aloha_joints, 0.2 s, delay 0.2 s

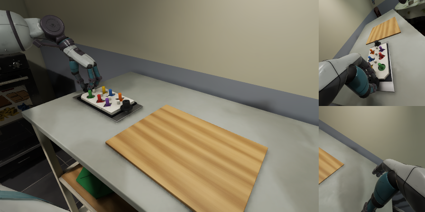R joints 10 66 83 126 80 -114 25, 383 -623 232, 1 1 -100, 94 -34 0, 119, tips 21 -14 152, 30 130 154, 6 130 155. L joints 132 56 -93 95 120 -67 -48, 750 225 47, -1 2 -100, -13 99 2, 16, tips 21 -40 152, 34 -75 154, 8 -78 154. Torso joints 279. Camera 175 -281 362, 83 24 -51, 29 -96 3
[2.307, 0.981, -1.619, 1.664, 2.092, -1.163, -0.846, 0.14, 0.021, -0.040, 0.152, 0.034, -0.075, 0.154, 0.008, -0.078, 0.154, 0.182, 1.158, 1.448, 2.198, 1.393, -1.997, 0.435, 1.00, 0.021, -0.014, 0.152, 0.030, 0.130, 0.154, 0.006, 0.130, 0.155, 0.279]

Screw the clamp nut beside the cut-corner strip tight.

[2.421, 1.071, -1.748, 1.883, 1.685, -0.915, -0.027, 0.01, 0.024, -0.068, 0.141, 0.032, -0.062, 0.149, 0.008, -0.064, 0.148, 0.182, 1.160, 1.449, 2.197, 1.393, -1.998, 0.436, 1.00, 0.021, -0.014, 0.152, 0.030, 0.130, 0.154, 0.006, 0.130, 0.155, 0.277]
